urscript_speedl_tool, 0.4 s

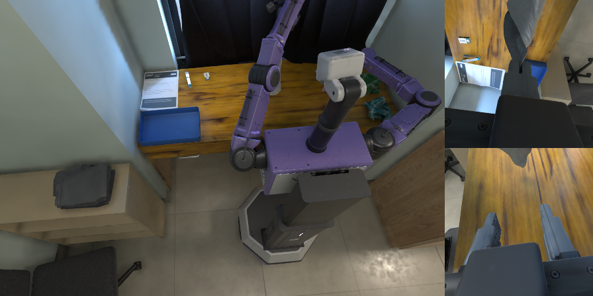R 449 988 923, -88 47 -7, -8 1 100, 50. L 196 733 907, -26 96 -2, 8 0 -100, 2. Base. Camera 1179, -4 88 47, 100 4 0

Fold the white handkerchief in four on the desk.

speedl(in_tool([0.000, 0.000, 0.000, 0.00, 0.00, 0.00]), a=5) # right
rq_move(119) # right
speedl(in_tool([0.000, 0.000, 0.000, 0.00, 0.00, 0.00]), a=5) # left
rq_move(255) # left
set_base([0.000, 0.000, 0.000])
